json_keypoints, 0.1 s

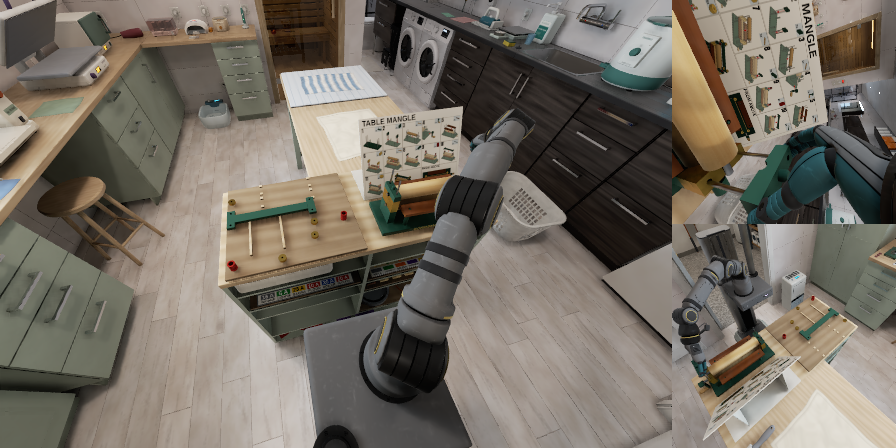R 520 -465 227, -2 -51 -86, 100 -1 -2, 76, tips 13 -8 104, 18 81 105, 4 81 105. Base. Head -13 52. Camera 13 141 684, 60 -14 -79, -23 -97 0
{"arm": {"points": [522.6, -403.7, 329.9, 471.6, -464.5, 227.8, 567.9, -465.2, 225.6], "thumb": [13.2, -7.9, 104.1], "index": [18.0, 80.9, 105.2], "middle": [3.6, 81.2, 105.4]}, "base": [0.0, 0.0, 0.000], "head": [-0.229, 0.906]}

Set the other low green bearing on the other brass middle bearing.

{"arm": {"points": [522.6, -403.7, 325.8, 478.9, -464.5, 223.5, 560.5, -465.2, 221.6], "thumb": [13.6, 12.2, 107.1], "index": [17.6, 65.4, 106.1], "middle": [3.7, 72.1, 105.2]}, "base": [0.0, 0.1, 0.000], "head": [-0.230, 0.906]}
